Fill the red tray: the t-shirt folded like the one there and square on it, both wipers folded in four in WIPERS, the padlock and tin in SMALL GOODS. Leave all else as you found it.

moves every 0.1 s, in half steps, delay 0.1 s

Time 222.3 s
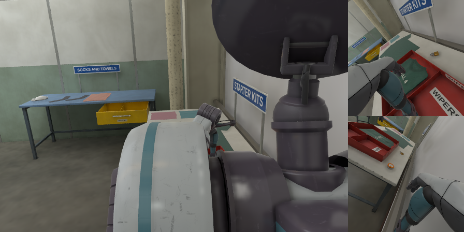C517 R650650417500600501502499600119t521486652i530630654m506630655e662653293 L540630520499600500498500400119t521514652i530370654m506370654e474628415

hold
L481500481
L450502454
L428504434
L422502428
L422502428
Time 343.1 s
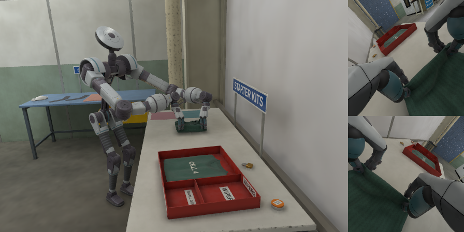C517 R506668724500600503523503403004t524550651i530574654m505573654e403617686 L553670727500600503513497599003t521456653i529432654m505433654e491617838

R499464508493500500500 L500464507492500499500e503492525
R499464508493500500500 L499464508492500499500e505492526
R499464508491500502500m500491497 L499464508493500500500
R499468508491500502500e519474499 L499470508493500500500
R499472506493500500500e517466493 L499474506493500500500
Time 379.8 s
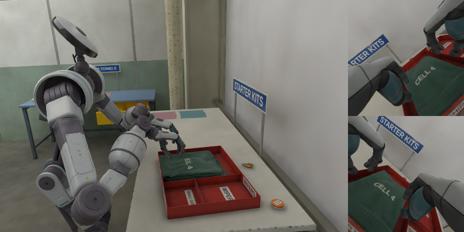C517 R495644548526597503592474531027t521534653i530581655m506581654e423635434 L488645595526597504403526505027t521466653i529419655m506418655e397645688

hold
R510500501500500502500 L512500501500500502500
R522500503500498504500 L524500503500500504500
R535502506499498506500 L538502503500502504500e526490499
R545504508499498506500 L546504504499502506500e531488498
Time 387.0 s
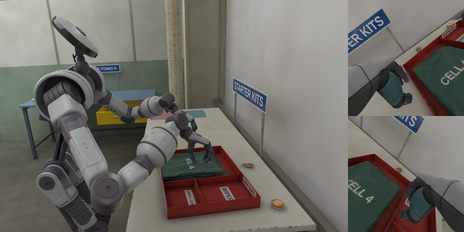C517 R526645531501600501596499527036t521530653i530586654m506586654e437624433 L514645625501600500400501502036t521470653i530414655m506413654e407630699

R464494433498504502500e450458435 L449494570
R464494433500504500500e448452435 L449494572500496502500
R464496431500504500500 L449496572
R462500431500504502500 L449500572500496502500e420440559
R464496431500504502500 L451496572
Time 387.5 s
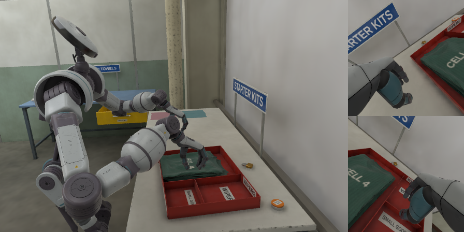C517 R517643513501600500597499524036t521530653i530586654m506586654e423613416 L500644644500600500400500499036t521470653i530414655m506413654e387620714

R464498433500504502500 L451500571
R471500444 L459502555500498502500
R479500461 L471500541
R491502479 L485500520
L497500508
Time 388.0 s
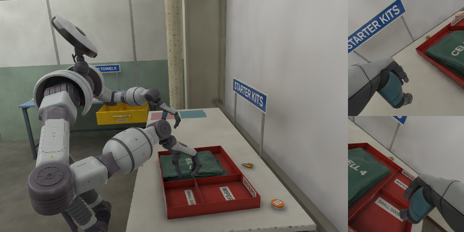C517 R508643498500600500598500521036t521530653i530586654m506586654e409597402 L488643659500600500400500497036t521470653i530414655m506413654e369602726

hold
hold
R497500508t500498500i500502500m500502500 L499502490t500502501i500498500m500498500
R494502517500500498500t500494500i500505500m500505500 L499502478500500498500t500505501i500494500m500495500
R493504527500498498500t500491500i500509500m500509500 L500504464500502498500t500508500i500491500m500492500
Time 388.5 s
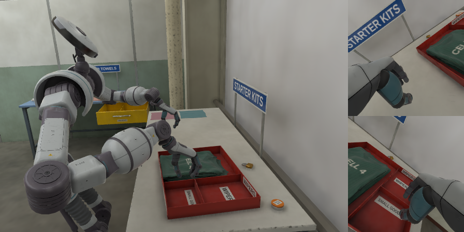C517 R508643497500600500598500521036t521530653i530586654m506586654e409596402 L488643660500600500400500497037t521471653i530414655m506413654e368601726

R492506535498498498500t500489500i500510500m500511500 L501506456500502498500t500510500i500489500m500490500
R491506537498498498500t500489500i500511500m500511500 L502508452500502498500t500512500i500489500m500489500
R491508539500496498500t500488500i500511500m500511500 L500508452500502496500t500512500i500489500m500489500
R491506539500496496500t500488500i500511500m500511500 L500506450500504496500t500512500i500489500m500489500
R489506539t500488500i500511500m500511500 L498508451t500512500i500489500m500489500
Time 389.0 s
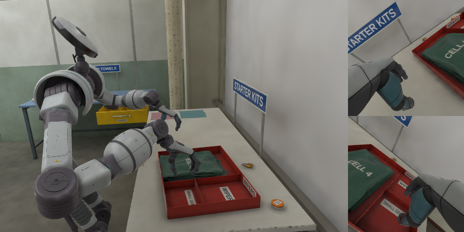C517 R506644506502600500597498523066t521515653i530601655m506601654e412604406 L488645648502600500400502498066t521485653i530398655m505398655e373611721

R489506537500496498500t500489500i500511500m500511500 L500506452500502498500t500512500i500489500m500489500
R491506537500496498500t500489500i500511500m500511500 L500506452500502498500t500511500i500489500m500489500
R489508539500496498500t500489500i500511500m500511500 L500508450500504498500t500511500i500489500m500488500
R489506537t501491500i500511500m500511500 L500508452502504498500t501511499i500491500m500488500
R489506539500496498500t500489499i500511499m500511500 L500506452500504496500t501511499i500490499m500489500
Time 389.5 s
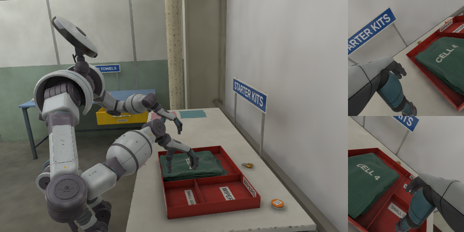C517 R503646516504600500596496526101t521497653i530619655m506619654e415613412 L488647635504600500400504501102t521503654i530380655m505381655e379621714

R489506539500496496500m500508500 L500506452i500494499
R489506537 L500506452500502498500t500503499i500496499
R489506537500498498500 L500506450500502498500
R491506537500496498500 L500506450500504498500
R489506539502496498500 L498508451500504498500
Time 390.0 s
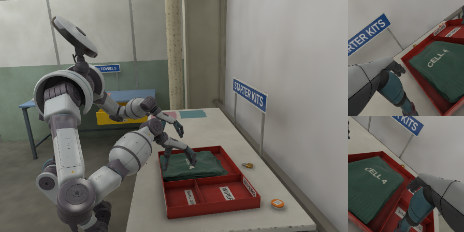C517 R500647526507600500596494529119t521487652i530630654m506630655e418621419 L488648622507600501400507503119t522513652i530370654m505370655e386631706

R489506539500496496500 L500508452500502496500e524524471
R489506539 L500508452500502496500e524524469
R491506537500498498500 L500506452
R491506537500496498500e513520524 L500506452500504498500
R489506537500496498500e511518524 L500506452
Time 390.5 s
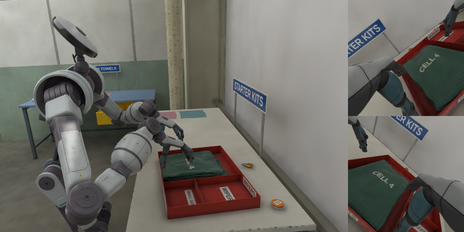C517 R498649536509600501595491531119t521486652i530630654m506630655e421629427 L488650610509600501401509506119t521513652i530370654m505370655e392638697

R489506537500496498500e511522528 L500508452500502498500
R489506539500496498500e508524529 L500508450500502496500
R491506537500498496500e509524527 L500508452500504496500
R492504531 L501502462
R493506521500498500500 L499504474
